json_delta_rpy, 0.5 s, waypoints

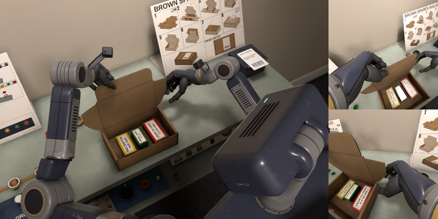R 591 -105 913, -4 71 -71, 100 6 1, 37, tips 15 21 124, 21 73 126, 4 73 126, -13 73 122, -27 75 110. L 610 84 1044, -10 -45 -89, -99 15 4, 0, tips 18 -41 124, 24 -53 125, 5 -51 125, -12 -49 121, -28 -49 109. Base. Camera -99 283 1758, 57 -31 -76, -50 -87 -2

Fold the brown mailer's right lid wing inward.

{"right": {"position": {"x": -47.9, "y": 17.9, "z": -4.1}, "rotation": {"roll": 0.8, "pitch": -7.7, "yaw": -7.1}, "grip": 0.37, "thumb": {"thumb_x": -0.1, "thumb_y": 0.1, "thumb_z": 0.0}, "index": {"index_x": -0.9, "index_y": -1.6, "index_z": -0.8}, "middle": {"middle_x": 0.0, "middle_y": 0.2, "middle_z": 0.1}, "ring": {"ring_x": 0.0, "ring_y": -0.1, "ring_z": 0.0}, "little": {"little_x": -0.1, "little_y": 0.7, "little_z": 0.0}}, "left": {"position": {"x": -0.7, "y": -0.4, "z": -9.5}, "rotation": {"roll": 0.5, "pitch": 0.8, "yaw": 0.1}, "thumb": {"thumb_x": 0.1, "thumb_y": -33.9, "thumb_z": -18.0}, "index": {"index_x": -4.3, "index_y": 19.1, "index_z": -10.0}, "middle": {"middle_x": 0.4, "middle_y": 10.2, "middle_z": -5.2}, "ring": {"ring_x": 0.5, "ring_y": 4.1, "ring_z": -1.9}, "little": {"little_x": 0.1, "little_y": 0.0, "little_z": 0.0}}, "base": {"forward": 0.2, "left": -0.1, "turn_left": 0.0}}
